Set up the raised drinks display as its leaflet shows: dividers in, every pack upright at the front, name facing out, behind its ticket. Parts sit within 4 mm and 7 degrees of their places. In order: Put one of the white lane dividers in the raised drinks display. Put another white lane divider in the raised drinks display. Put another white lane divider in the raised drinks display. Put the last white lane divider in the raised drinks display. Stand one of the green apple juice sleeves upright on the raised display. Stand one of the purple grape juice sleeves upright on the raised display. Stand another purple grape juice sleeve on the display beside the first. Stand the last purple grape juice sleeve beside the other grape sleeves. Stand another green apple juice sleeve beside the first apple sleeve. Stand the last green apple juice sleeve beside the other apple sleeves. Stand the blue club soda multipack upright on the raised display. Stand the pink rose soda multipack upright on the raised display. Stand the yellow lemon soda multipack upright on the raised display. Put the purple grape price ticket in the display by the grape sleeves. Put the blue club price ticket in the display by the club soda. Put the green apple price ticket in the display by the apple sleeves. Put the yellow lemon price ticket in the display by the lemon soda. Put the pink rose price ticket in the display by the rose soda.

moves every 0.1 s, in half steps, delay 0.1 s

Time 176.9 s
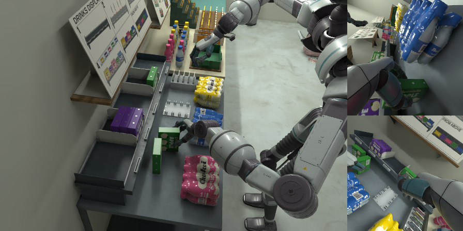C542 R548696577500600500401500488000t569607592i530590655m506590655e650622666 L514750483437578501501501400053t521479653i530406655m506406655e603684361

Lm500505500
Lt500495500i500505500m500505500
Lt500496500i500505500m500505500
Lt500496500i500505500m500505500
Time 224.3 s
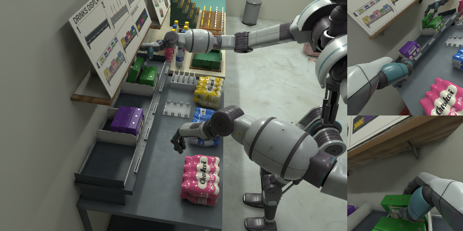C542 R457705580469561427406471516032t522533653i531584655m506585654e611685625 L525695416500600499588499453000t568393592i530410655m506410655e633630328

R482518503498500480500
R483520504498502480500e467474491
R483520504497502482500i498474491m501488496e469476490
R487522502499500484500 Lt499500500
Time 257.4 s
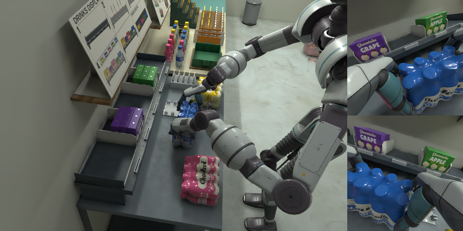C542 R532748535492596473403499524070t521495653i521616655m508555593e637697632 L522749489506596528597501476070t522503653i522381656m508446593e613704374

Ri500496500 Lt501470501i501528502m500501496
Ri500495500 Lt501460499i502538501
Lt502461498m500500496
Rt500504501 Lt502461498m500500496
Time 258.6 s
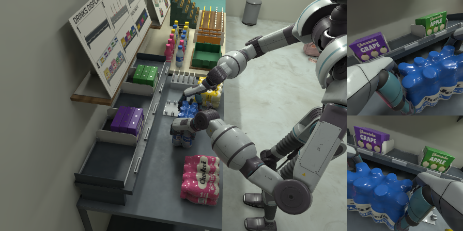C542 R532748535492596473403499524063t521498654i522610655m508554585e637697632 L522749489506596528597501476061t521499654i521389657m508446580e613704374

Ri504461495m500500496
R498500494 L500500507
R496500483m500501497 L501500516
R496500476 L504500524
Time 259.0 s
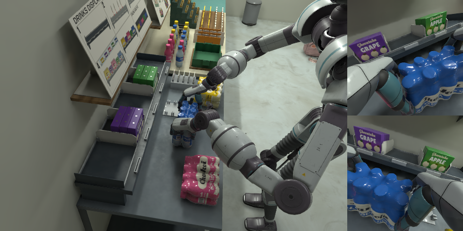C542 R531748535492596473403499525063t520498654i520609655m508554581e637697631 L522748489506596527597501476062t520499654i520389657m508444578e612705374

R494500470 L506500530
R494490467t505540500m500501499 L507490534t505462499i505531500
R494472467 L507474534
R494448470 L507450531
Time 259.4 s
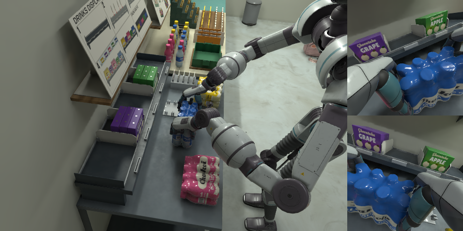C542 R531747534492596475404499527064t514498653i519610654m508556579e635699629 L522748490506596527598500479063t512499653i519387656m508444578e612706376

R496422473e471476503 L508424533
R499418496e477464519 L511418551503506500500
R497426524e494454536 L509428579
R491438553496488501500 L506440606503506500500
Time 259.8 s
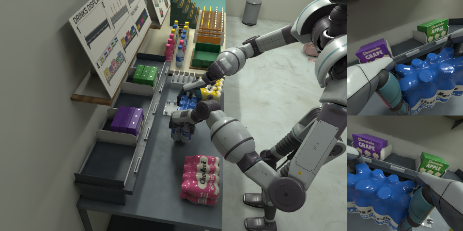C542 R530735536491596475404499528064t512499653i519611654m508556579e633692634 L521735494505596527598500480063t509498653i519386656m508444578e606705380

R486444571 L503446623501506502500
R487450575496488501500 L503454627500506500500e436516603
R488450574497488500500 L503454627503506500500e435512606
R489448571 L502450625503506500500e441506607
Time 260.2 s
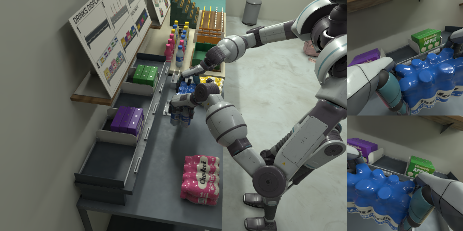C542 R527726556492596475404499526064t511499653i519611654m508556579e640680646 L519726514505596527598500482063t509498653i519386656m508444578e594709398

R489450571497488502500 L504452624501504502500e443502610
R487448572 L502448625
R488450574496488501500 L504452624501506502500
R487450572496488501500 L504452624503506500500
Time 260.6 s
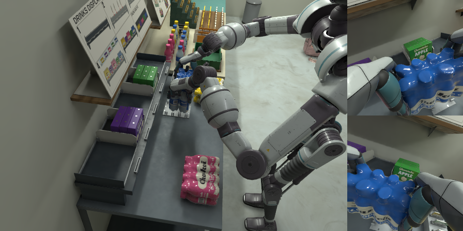C542 R524718577493597475403499524064t511499653i519611654m508556579e648668655 L517718534505596527599500484063t508498653i519386656m508444578e585709419

R486448571497488502500e522442528 L503450623
R488452570497488502500 L504452624501504502500
R489450571497488502500 L504452624e460472611
R487456572496488501500 L505456626e465468607
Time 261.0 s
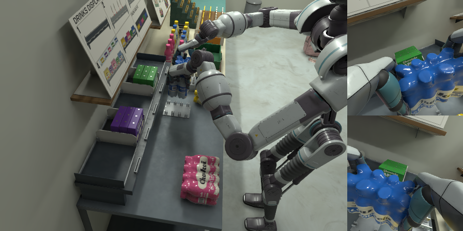C542 R522710598493597475403499522064t511499653i519612654m508556579e654656661 L515711555504596527599500486063t508498653i519386656m508444578e577705440

R485462574 L504460624502506503500e473466609
R486470571497488502500 L504468624502504503500e481468609
R488478570497488502500 L505478623502504503500e486468605
R488484560497488502500 L506482613e489468593
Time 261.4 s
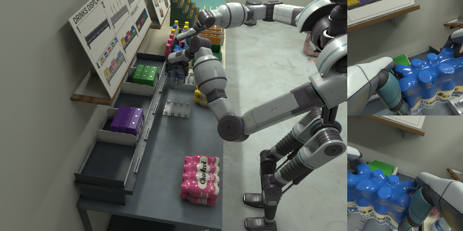C542 R519705619494596474402499521064t511499653i519612654m508556579e658650664 L513706576504596527599499487063t508498653i519386656m508444578e573700460

R488484550497488502500 L506482603502506503500e476452570
R491486533 L507482588502506503500e465440548
R491488516 L508484570e465442534
R493488497 L508484550502506503500e476458524
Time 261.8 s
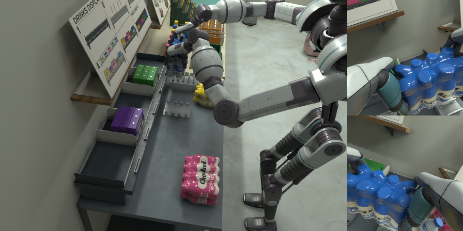C542 R517704635494596474402499519065t511499653i519612654m508556579e659648664 L511706592503596527599500488063t508499653i519387656m508444578e568690469

L512484535e488476518
hold
hold
R481490469496488501500 L499482523500504503500e483470514
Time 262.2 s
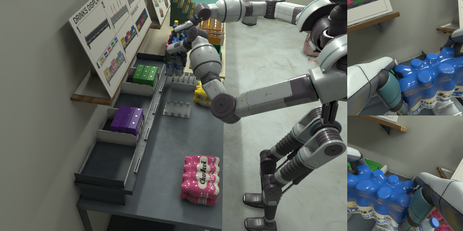C542 R516704637494596474402499519065t511499653i519612654m508556579e659648664 L511706595503596527599500489063t508499653i519387656m508444578e566688469

R459494470493486500500 L478484525498502501500e468446513
R438496475 L459484529498504501500e458426513
R430494476 L447486532e456416514
R427490475 L441484531e458412517
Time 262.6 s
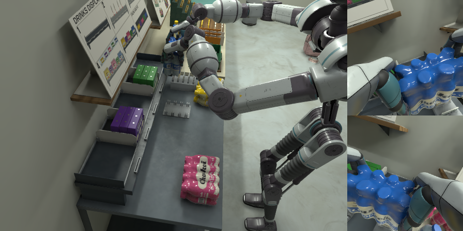C542 R508705638494596472402499517065t511499653i519612654m508556579e649654661 L503706595503597525600500490063t508499653i519387656m508444578e558676469

R425486477 L441480531e464412522
R427486475 L442480533e472414529
R426486478 L442482536e478416535
R425488479 L442482536e484420540
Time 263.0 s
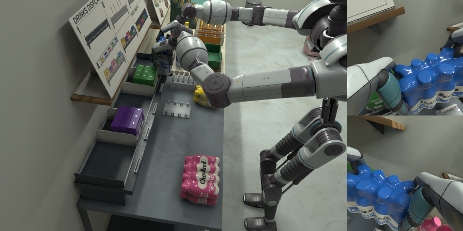C542 R493705640494596472402500518064t511499653i519612654m508556579e634658654 L487707597503597525600499490063t508499652i519387656m508444578e552659472

R428492477 L445484533e490426546
R443502474 L458496531e496444544
R461514471 L479508529e503466539
R482522471 L499516527e506490530
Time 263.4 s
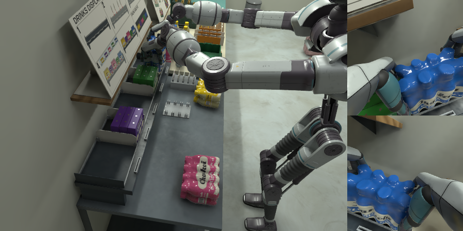C542 R480708642495596472402500517064t512500653i519612654m508556579e622660648 L474709599504597525600499490063t508499653i519387656m508444578e550649478

R494516470 L511512526e508502521
R500514468 L518510526e509508516
R503510469 L520508522e508508514
R501500477 L516498516
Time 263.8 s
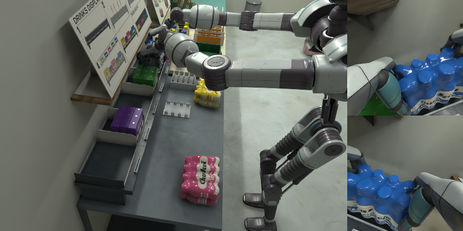C542 R479714642494596472402499517064t512499653i519612654m508556579e622663647 L473715599503597525600499490063t507499652i519387656m508444578e551651479

R501496487 L513490508
R502496496 L508490501
R502496503 L507490495
R502496503 Lt509463499
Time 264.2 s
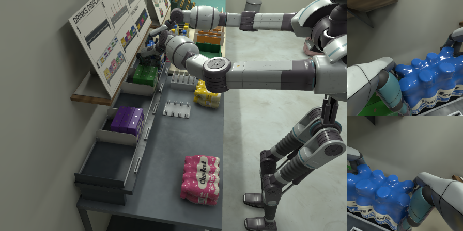C542 R479714643494596471401499515065t515499653i520612654m508556579e621663646 L474716598503597526599500489063t513499653i520387657m508444578e551651476

Rt505539499i504460496 L504488502
L502488503
hold
Rt502530501i503470499 Lt503472500i502525501
Rt501510501i502490501 Lt501491501i501508501
Rt500499500i501500500 Lt500501500i500499500
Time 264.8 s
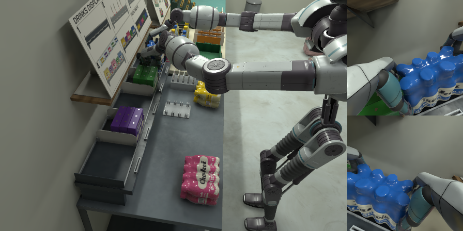C542 R479714643495596471401498514065t517499654i520612654m508556579e621663646 L474716597503597526599500488063t515499654i521386657m508444578e551651476

Ri501500500
Rt500499500i500501500 Lt501501500
Rt500499500 Li500501500
Rt500497500i500501500 Lt501502500i501499500
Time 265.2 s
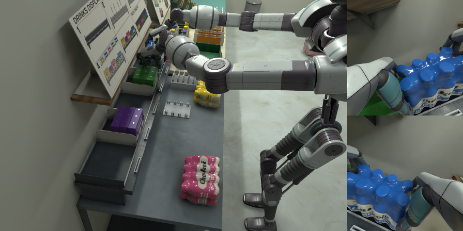C542 R479714643495596471401499514069t516496653i520615654m508556579e621663646 L474715597503597526599500488067t514501653i521383656m508444578e551651476

Rt502493499i501507500m500499504 Lt503509499i501493498m500501504
Rt503492499i501509501m500500507 Lt505513498i501489497m500502509
Rt504493499i501515498m500500507 Lt505510499i501488497m500502509
Rt503496499i500509498m500500507 Lt504505499i500493498m500501509
Ri500504499m500499506 Lm500500506
